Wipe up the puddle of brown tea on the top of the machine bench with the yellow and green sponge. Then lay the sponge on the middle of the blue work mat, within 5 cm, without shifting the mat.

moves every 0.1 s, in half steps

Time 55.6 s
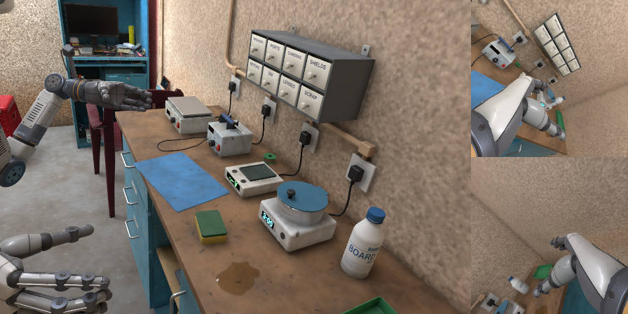C529 R462579331588511547548487413096t515488623i521606624m504606625r487607622l472604602e363619300 L437575461568493427426488433097t515512623i521394624m504394625r487393622l472396602e361622437

Lr500501500
L509504495504502500500
L519510488510504503500t500499500i500501500m500501500r500501500l500501500
L536518479518506506500t500496501i500502501r500501500l500501501
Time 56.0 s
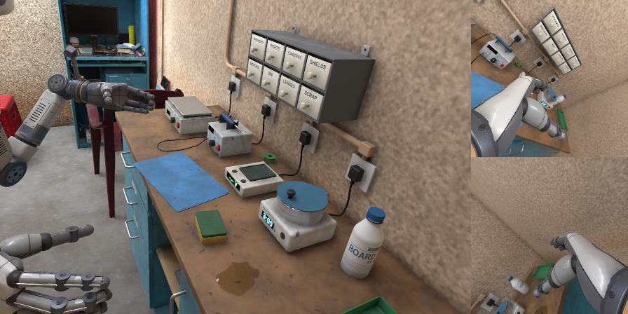C529 R462579331588511547548487413096t515488623i521606624m504606625r487607622l472604602e363619300 L440576459566498425425491434097t515511623i521395624m504394625r487394622l472397603e362622438

L553528471524508506500t500490503i500505502m500503501
L564534464530508507500t500492502m500503500l500501501
L566536460531510509500t500497501i500503501r500501500
L566538460531510509500t500503499i500499499r500502500
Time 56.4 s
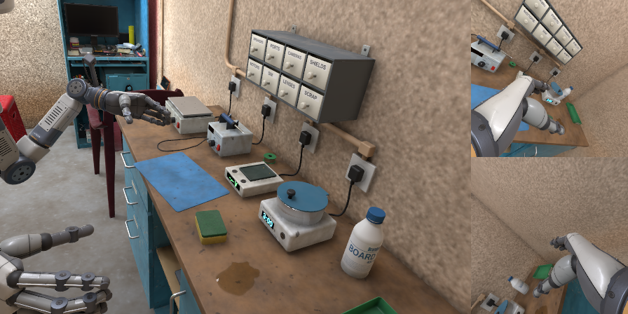C529 R462579331588511547548487413096t515488623i521606624m504606625r487607622l472604602e363619300 L454584451559519422420500440091t515504625i521400626m504397625r488395622l472398603e366621441

L566542462531510509500i500496499m500501500r500501500
L564542462531510509500t500499500i500497499r500503500l500502501
L562544462531510509500t500491502i500501500m500503500r500504500l500503501
L562546462531508509500t500498501i500499500m500501500l500502501
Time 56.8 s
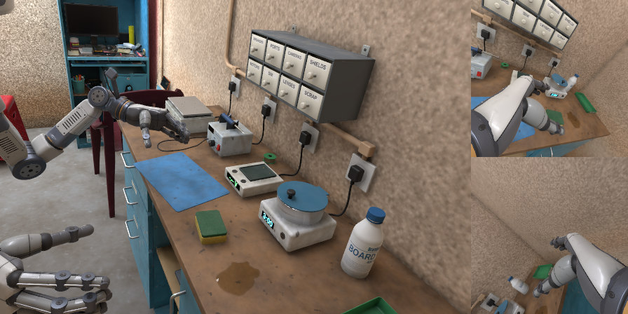C529 R462579331588511547548487413096t515488623i521606624m504606625r487607622l472604602e363619300 L468595442551541424415508448087t515502626i521402627m504399625r488399622l472400605e372620445

L562548464533508507500t500489501i500503500m500503500r500503500l500501501
L560550463533510507500t500504499i500498499
L558552463531510509500i500499499e542492506
L557554465531510509500t500507498i500496498
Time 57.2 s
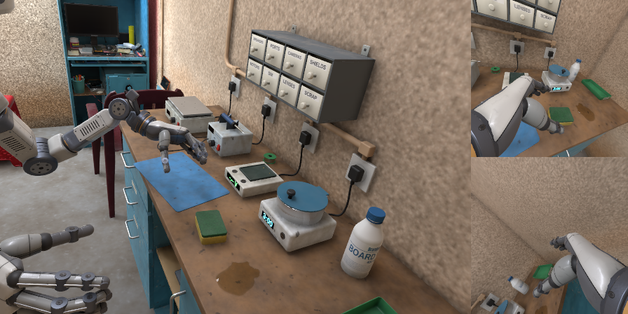C529 R462579331588511547548487413096t515488623i521606624m504606625r487607622l472604602e363619300 L480607434542561433411514457086t515503625i521405627m504401625r488401622l472402606e380617447

L557558465531510509500
L553560469531508509500
L549558468531508507500
L543552474528508507500t500492501m500502500
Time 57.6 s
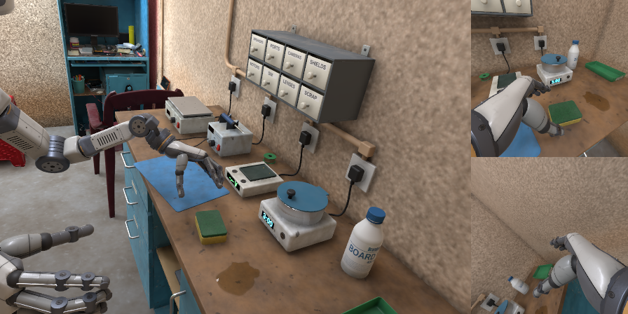C529 R462579331588511547548487413096t515488623i521606624m504606625r487607622l472604602e363619300 L492620428532578446407517468087t515505624i521405627m504401625r488401622l472402606e390615448

L530538483518506504500t500482502i500501500m500505500
L517522490510502503500t500501500i500495498m500500499
L507508495504500500500m500498500
Lm500497500
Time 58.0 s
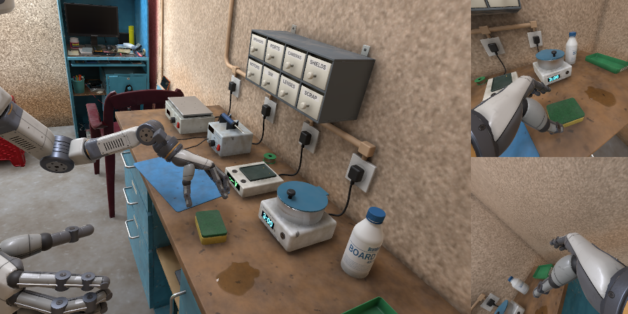C529 R462579331588510547548487413096t515488623i521606624m504606625r487607622l472604602e363619300 L495624426530582451406517472084t515502625i520405627m504402625r488401622l472402606e394614447

L500500500500500500500i501495498
Li501496498
L505510492t500499500i501493498
L510524479t500491501i500496499m500503500r500501500l499500500
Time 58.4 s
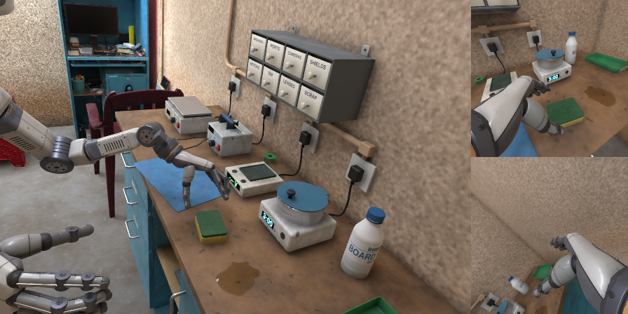C529 R461579331588510547548487413096t515488623i521606624m504606625r487607622l472604602e363619300 L495626425530582451406517472086t515504624i521404627m504402625r488401622l472402606e394614446

L513538471t500499500i500496498m500501500l499500500
L513544471m500502500r500502500l500501500
L512544477
L510540483
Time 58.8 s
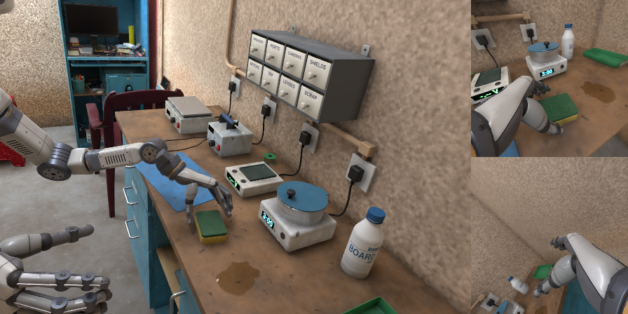C529 R462579331588511547548487413096t515488623i521606624m504606625r487607622l472604602e363619300 L498635419530582451406517472084t515502625i521405627m504404625r488403622l473406607e395616442

L507526491i500496498
L502512496i500496498
L500502498t500497500i500493498m500501500
Lt500492501i500495499m500502500r500502500l499498499
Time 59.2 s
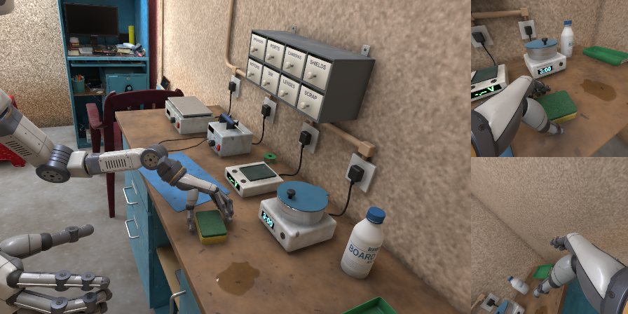C529 R462579331588511547548487413096t515488623i521606624m504606625r487607622l472604602e363619300 L499637418530582451406517472083t515501625i521403627m504404625r488403622l473407608e395617440

Lt500489500i500503498m500512500r500512500l500513502
Lt500489500m500512500r500512500
Lt500492499i500507499m500512500r500512500
Lt500492499i500509499m500505500r500505500
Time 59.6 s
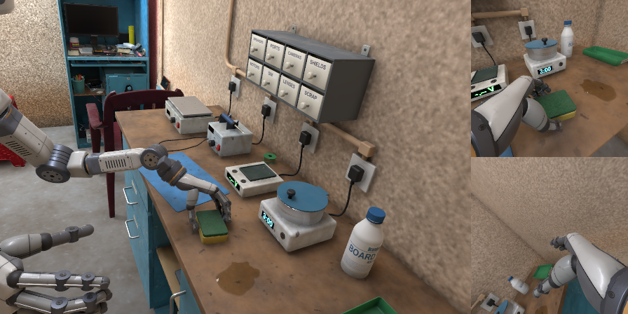C529 R462579331588511547548487413096t515488623i521606624m504606625r487607622l472604602e363619300 L499637418530582451406517472064t516491624i521409625m504416625r488416622l473419610e395617440

Lt500497500i500512500m500505500r500505500
Lt499496500i500511500m500505500r500505500
Lt499496500i500505500m500505500
Li500504500
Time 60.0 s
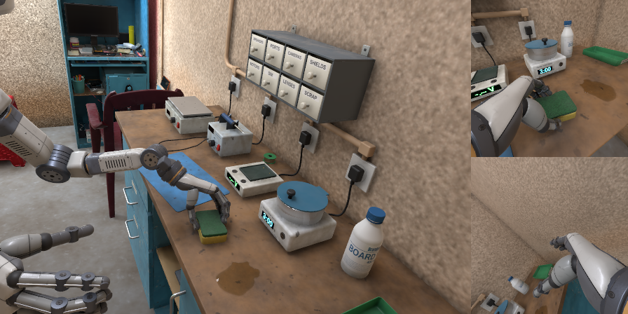C529 R462579331588511547548487413096t515488623i521606624m504606625r487607622l472604602e363619300 L499637418530582451406517472056t515490624i521419625m504420626r488420622l473419610e395617440

hold
Lt500495500
Lt500496500r500506500l500504500
Lt500492499i500503499m500503499
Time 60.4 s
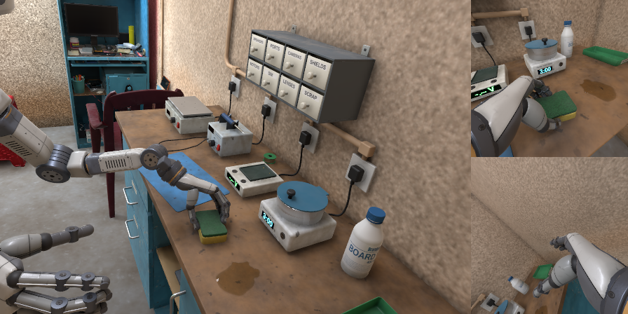C529 R462579331588511547548487413096t515488623i521606624m504606625r487607622l472604602e363619300 L499637418530582451406517472054t515489625i521420625m504420626r488422622l473421610e395617440

Lt500490499i500504499l500504500
Lt500490499i500504499m500503499
L500488500t500491499i500504500m500504500r500504500l500502500
L500466500t500491499i500504500l500502500
